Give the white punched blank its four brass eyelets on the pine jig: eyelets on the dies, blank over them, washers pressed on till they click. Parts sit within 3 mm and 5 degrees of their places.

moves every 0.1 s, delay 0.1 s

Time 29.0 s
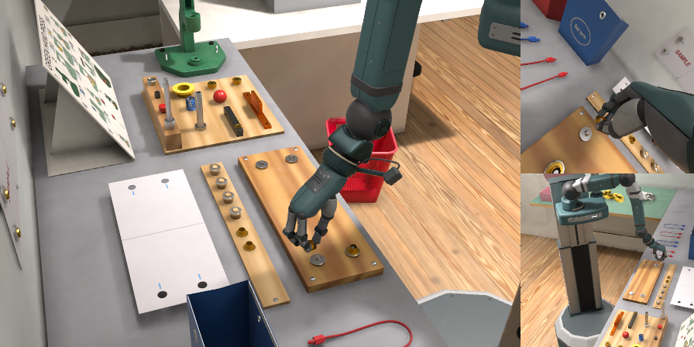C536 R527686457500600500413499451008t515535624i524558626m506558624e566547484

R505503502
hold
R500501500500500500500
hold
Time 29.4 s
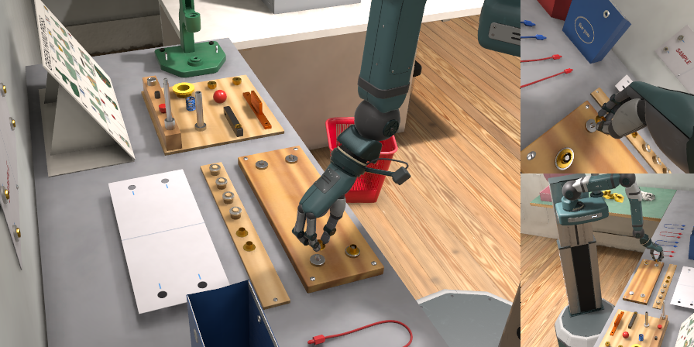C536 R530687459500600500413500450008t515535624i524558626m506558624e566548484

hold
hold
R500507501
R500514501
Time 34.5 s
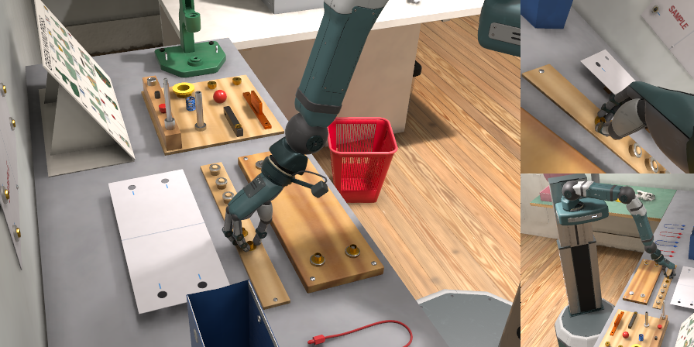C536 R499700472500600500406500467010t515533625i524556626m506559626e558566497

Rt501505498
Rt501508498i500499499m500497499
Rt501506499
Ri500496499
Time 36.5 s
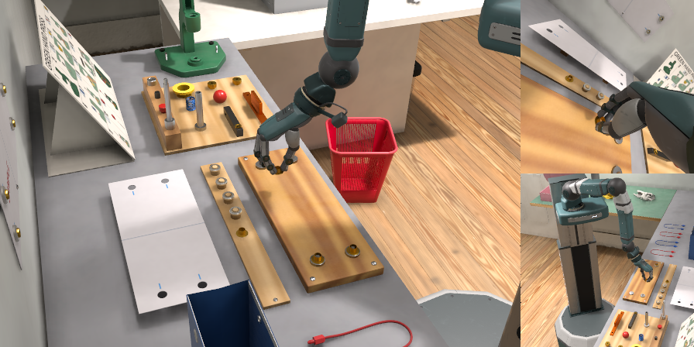C536 R514685515500600499400500496009t515534625i524556625m506559626e555546519

R515501547501510500500
R514501545500510500500
R511503536500509500500
R508504525500506500500i499498500m500496498
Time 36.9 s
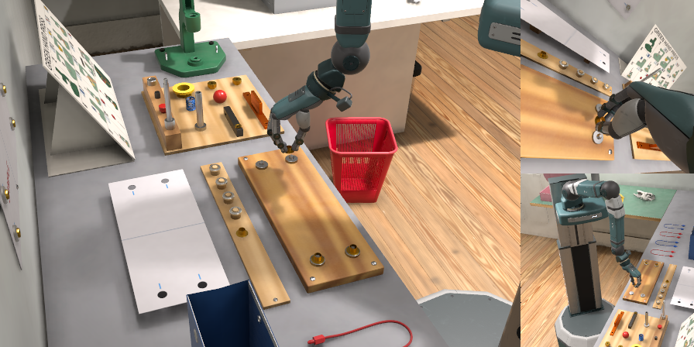C536 R520686534500600500401500511009t515534625i524556625m506559626e556545533

R504504514
R502503507
Ri499496499m500499500
R500500501500500500500
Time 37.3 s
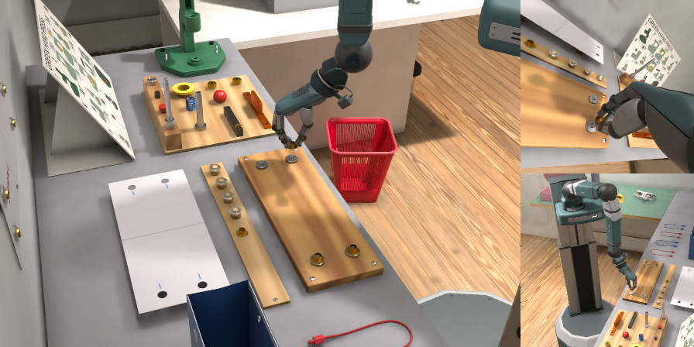C536 R522687539500600500401500515007t515535625i524557626m506557625e556547538

hold
hold
R500507500
R500514500
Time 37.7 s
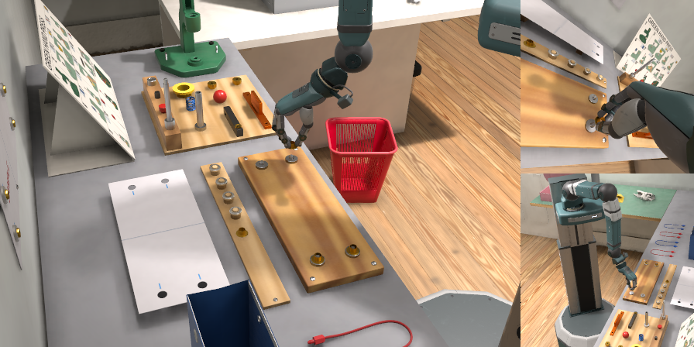C536 R522688539499600500401499515007t515535625i524557626m506557625e556547538

R500515500
R500512500
R501509500
R500507500t500503499i499497499m500499500
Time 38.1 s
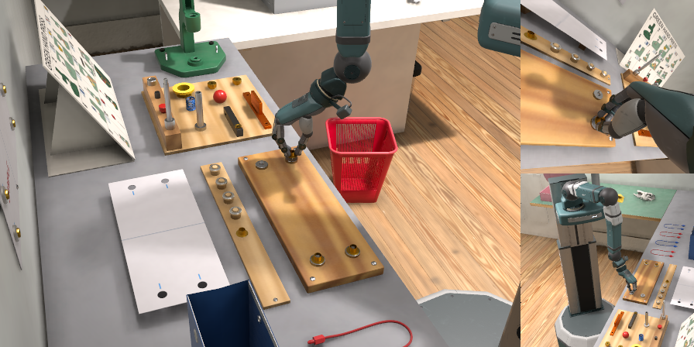C536 R522694539500600500401500515007t515535625i524557626m506557625e555553538

Rt500501500i500499500m500499500
Rt500499500i500501500m500501500
Rt500497500i500503500m500504500
Rt500495500i500505500m500506500
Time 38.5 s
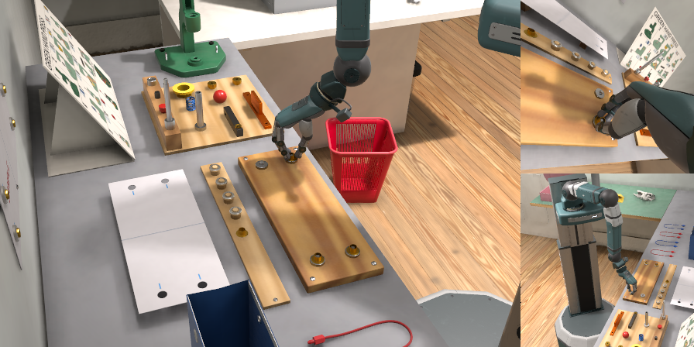C536 R522695539500600500401500515010t515533625i524558626m506558626e554554538

Rt500493500i500510500m500509500
Rt500496500i500507500m500506500
hold
hold
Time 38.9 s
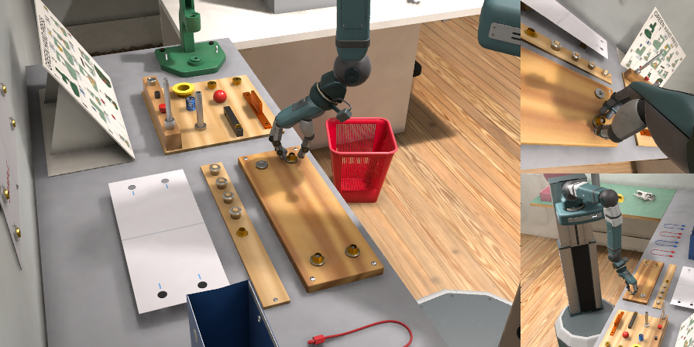C536 R522695539500600500401500515024t515528625i524566626m506566626e554554538

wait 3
R500493500
R499487498
R495483489500497500500
R490483477500494500500
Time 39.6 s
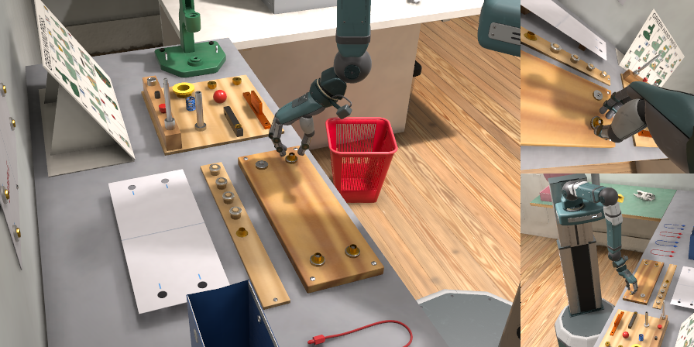C536 R522692539499600500401500515024t515527625i524566626m506566626e555552538

R485489466500492499500
R481496458500490500500
R480499454500489500500
R480500454500490500500
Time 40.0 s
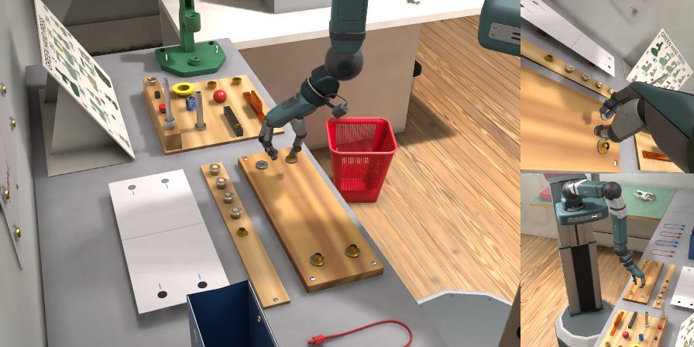C536 R515687526500600500400500503024t515527625i524566626m506566626e555547528

R479500454500490500500
R480500453500491500500
R480500453499491500500
R480500454499492500500
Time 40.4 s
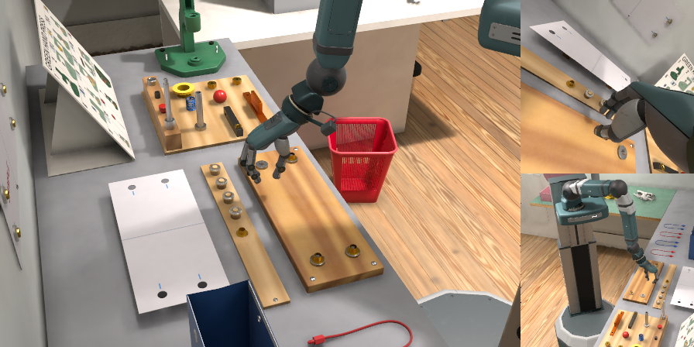C536 R506688506500600500401500488024t515527625i524566626m506566626e555549516

R481501455500492500500
R483504458500493501500
R487508468499495501500
R492511480500497500500
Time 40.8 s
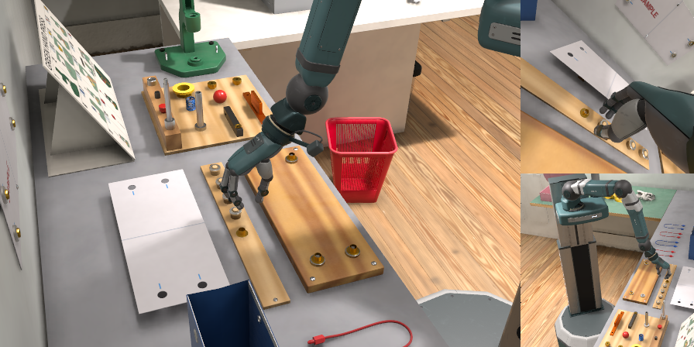C536 R497688487500600500403500476024t515527625i524566626m506566626e556554505

R496509490
hold
R500501499
hold
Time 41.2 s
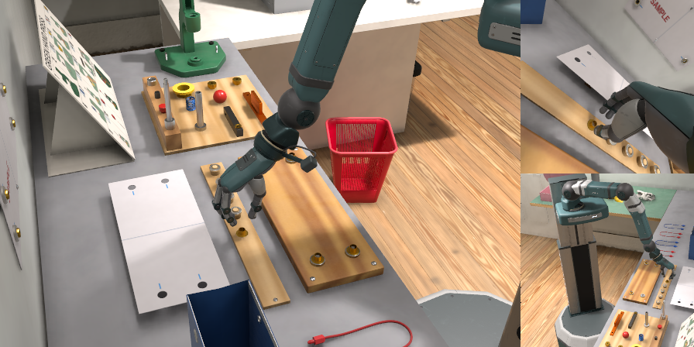C536 R495692482500600500404500473024t515527625i524566626m506566626e556559503

hold
hold
R501508501
R501514501
R500515500
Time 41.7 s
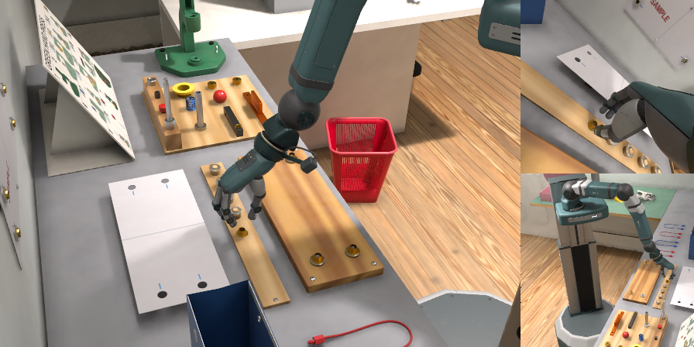C536 R495693482500600500404500473024t515527625i524566626m506566626e556560503

R500512500
R500509500
R500506500
R500503500
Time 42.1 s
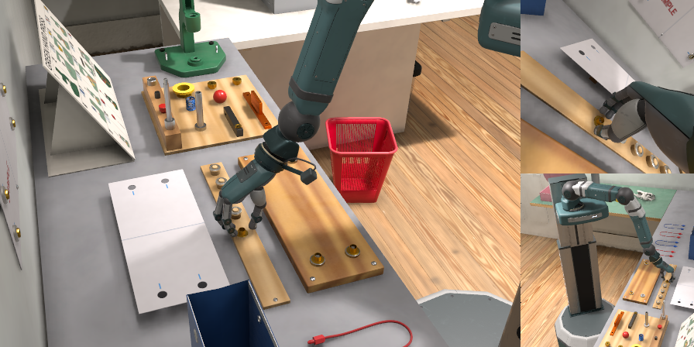C536 R495699482500600500404500473024t515527625i524566626m506566626e556566502

hold
Ri500500499
Rt500507500i500493500m500494500
Ri500493500
Rm500494500
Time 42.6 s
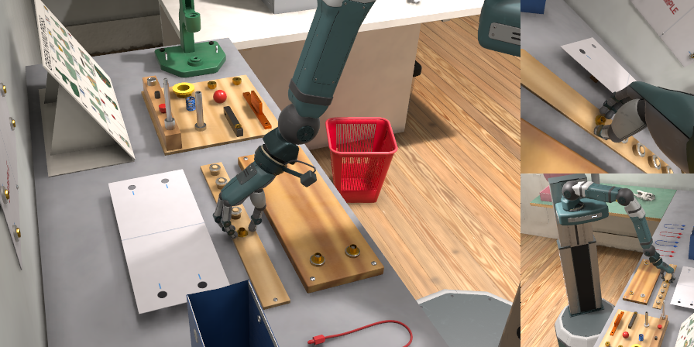C536 R495700482500600500404500473022t515528625i524565626m506565626e556566502

Rt500506499i500493499m500494499
Rt500506500i500493500m500494500
Rt500501500i500495500m500499500
Rt501505498i499499499m500498498
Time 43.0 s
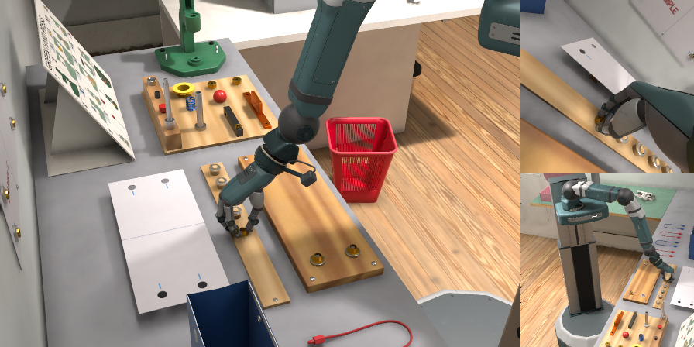C536 R495700482500600500404500473009t515534625i525557626m506559626e556566502

R501501500500500500500
hold
hold
Ri499498499m500497499
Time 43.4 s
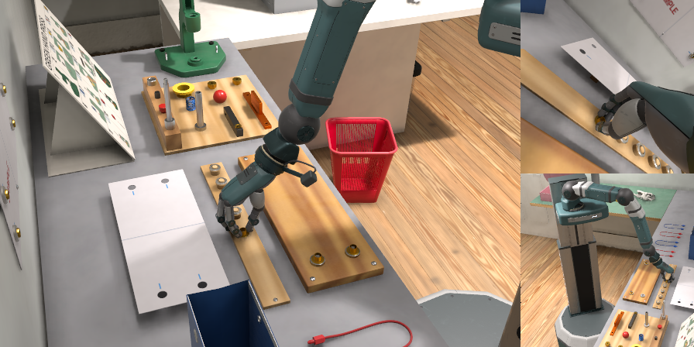C536 R495700482500600500404500473010t515534624i524558626m506560625e556566502

hold
hold
R500493501
R500484502
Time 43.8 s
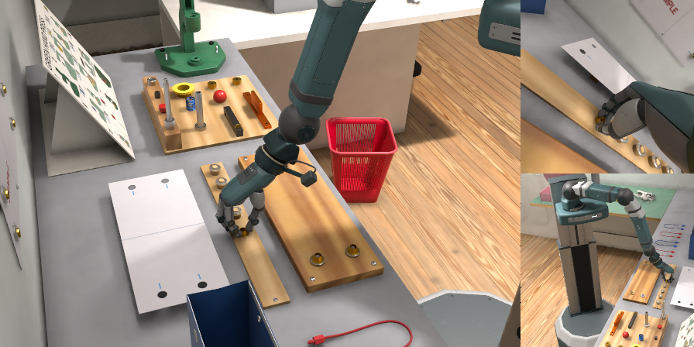C536 R495700482500600500404500473010t515534624i524558625m506560625e556566502

R501474507500501500500
R503469516500503500500
R506474530500506500500
R508484543500508500500
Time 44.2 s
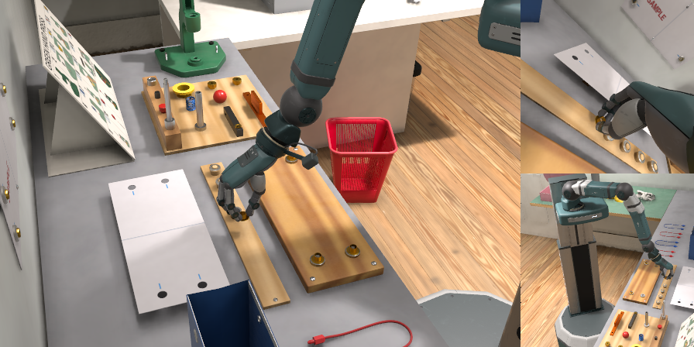C536 R496690485500600500403500475008t515535624i524558626m506557625e556556504

R508493549500509500500
R508498551500509500500
R509500551500510499500
R510500552500510499500
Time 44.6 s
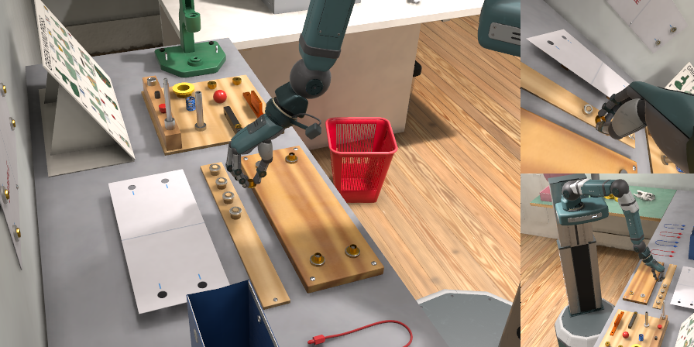C536 R500686507500600500400499490008t515535624i524558626m506557625e555549518

R510501552500510500500
R508501549500510500500
R507503539500508500500
R505505528501505500500
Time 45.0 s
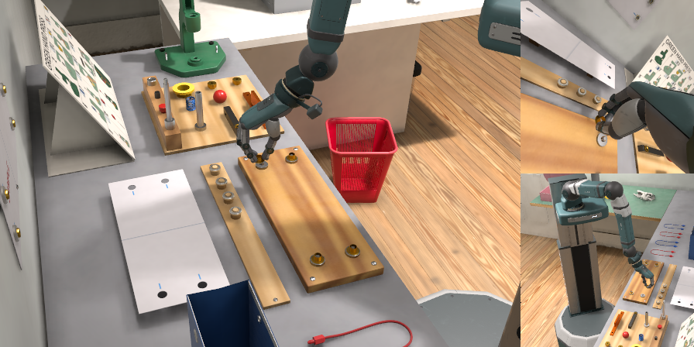C536 R504686526500600499400500504008t515535624i524558626m506557625e555548528

R503504516501503500500
R501503507t500503499i500497499
hold
hold
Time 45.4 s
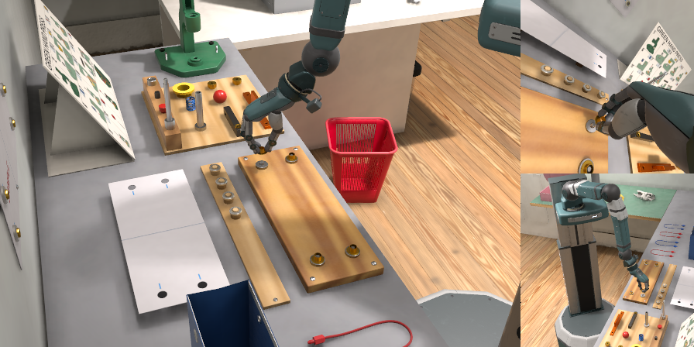C536 R505687534500600500400500509008t515535624i524558626m506557625e555549533

hold
R500507501
R500514500
R500514500
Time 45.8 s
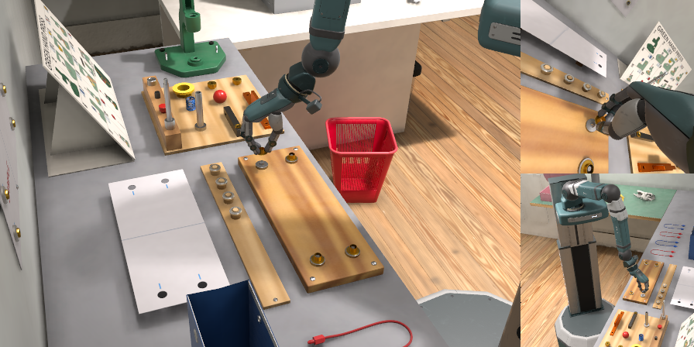C536 R505689534500600500400500509008t515535624i524558625m506557625e555550533

R501511500
R501509500
R500507500i499498500
R500504500t500501500i500499500
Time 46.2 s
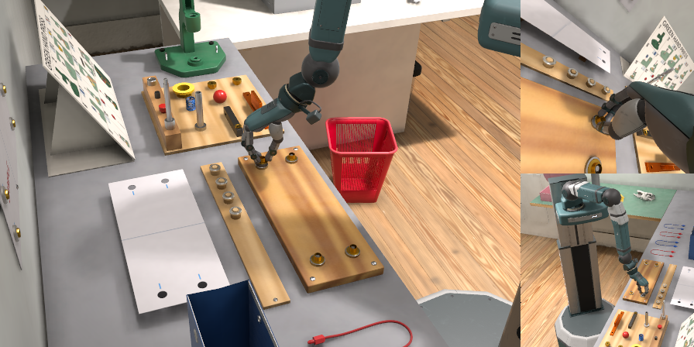C536 R505694534500600500400500509008t515535624i524558625m506557625e554556533

Rt500499500i500501500m500501500
Rt500496500i500503499m500504500
Rt500495500i500505500m500506500
Rt500494500i500507500m500507500
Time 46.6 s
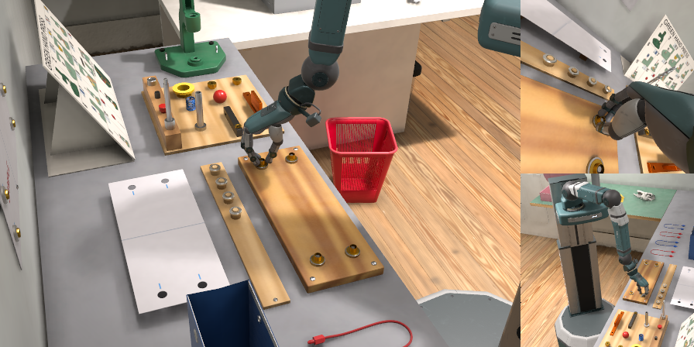C536 R505695534500600500400500509011t514533624i524559625m506559625e554557533

Rt501496500
Rm500503501
hold
hold
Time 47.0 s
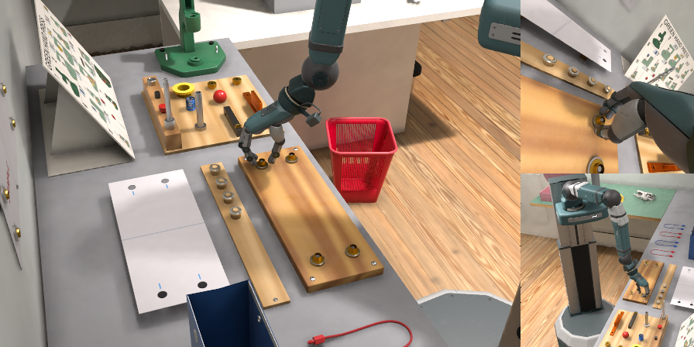C536 R505695534500600500400500509023t515528624i524566625m506566625e554556533

R500492500
R500483499499501500500i500499500
R499474497496504499500t500504499i499497499m500498499
R496469494493509498500t500503501i500497500m500497500
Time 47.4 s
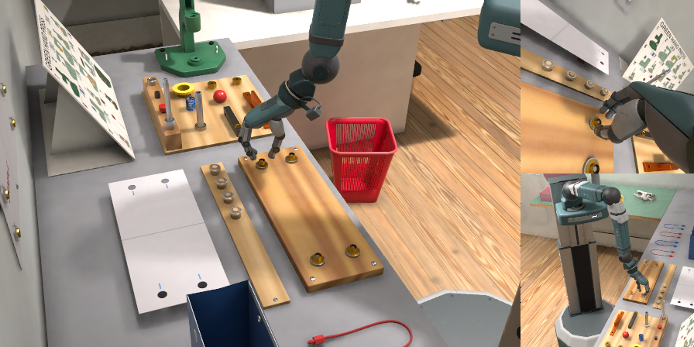C536 R505690533500600499401500511023t515528624i524566625m506566625e554553533

R494476489488515498500t500503500i500499500m500498500
R493487485484520497500t500502500i500499500m500499500
R491492483482522497500m500499500
R490492482482523496500t500499500i500499500
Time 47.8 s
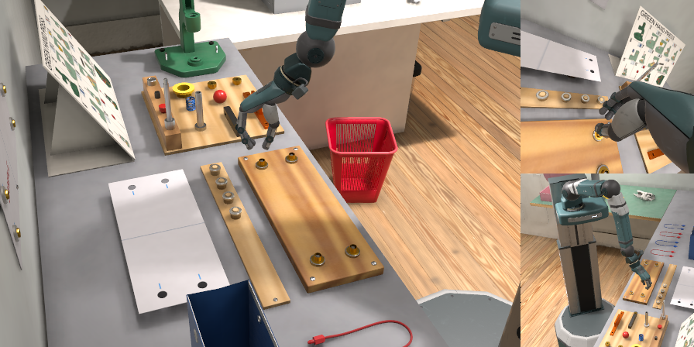C536 R503681528500598479406508534017t515532624i524563625m506564625e556544531

R492492482483524496500
R492492482483524496500
R492493481484524496500
R492493481484524495500
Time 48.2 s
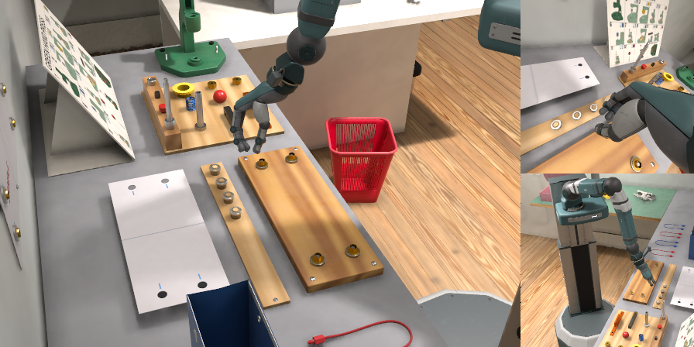C536 R498678519494589455425525561017t515531624i524563625m506563625e556542527

R492493481485524495500
R492493481485524495500
R493496481486525495500
R493499480486525495500
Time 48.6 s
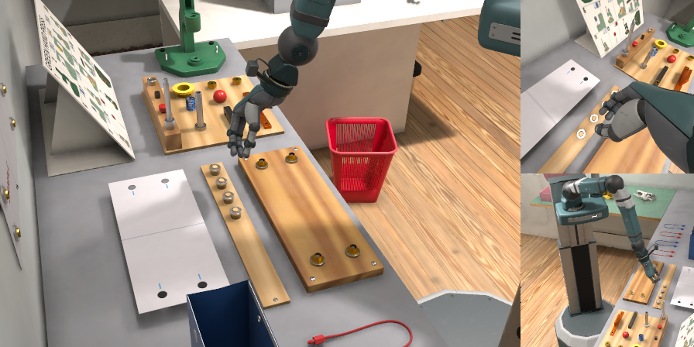C536 R494674510480578441453546575017t515531624i524563625m506563625e557541522

R494502480487525495500
R494505480488524494500
R494507480488524494500
R494508479489525494500
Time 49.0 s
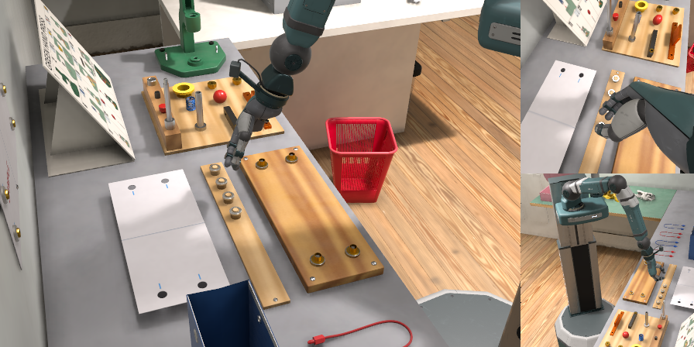C536 R491675501463568437486563576017t515531624i524563625m506563625e556543517

R494509479489525494500
R495509479490525494500
R495509479491525493500
R494509479491525493500
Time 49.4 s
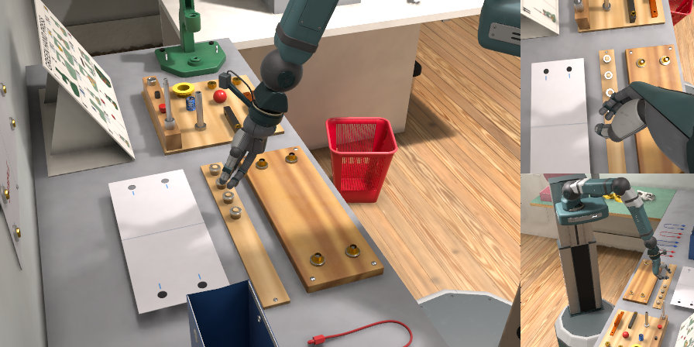C536 R487679492446563444520574564017t515531624i524563625m506563625e556548510

R493508478492526494500
R494508478493525494500
R494509480494523494500
R494511482495520495500
